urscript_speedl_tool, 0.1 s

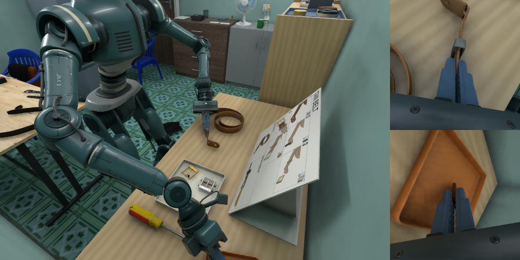R 64 527 143, 51 65 -57, 44 -76 -47, 5. L 49 544 690, 5 66 -75, -100 0 -6, 3. Base. Camera 568, 0 63 78, 100 1 0

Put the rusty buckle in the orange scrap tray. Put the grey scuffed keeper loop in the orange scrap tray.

speedl(in_tool([-0.014, -0.015, 0.022, 0.00, 0.00, 0.00]), a=5) # right
rq_move(200) # right
speedl(in_tool([0.000, 0.000, 0.000, 0.00, 0.00, 0.00]), a=5) # left
rq_move(255) # left
set_base([0.000, 0.000, 0.00])
